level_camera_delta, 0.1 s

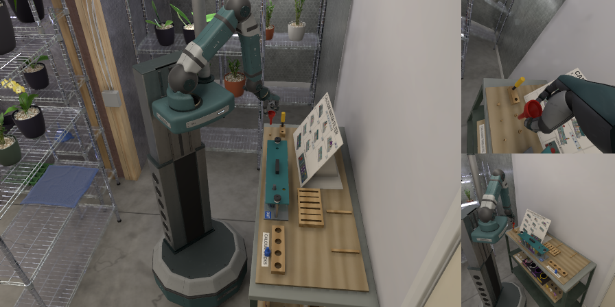R 172 1026 1570, 2 100 2, 85 -2 53, 23, tips 15 20 124, 15 72 126, 7 44 64. Base. Camera 1236, -2 63 77, 100 3 0

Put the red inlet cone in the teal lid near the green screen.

R478474479500501501485t501507499i501493499m500500500 B500500500
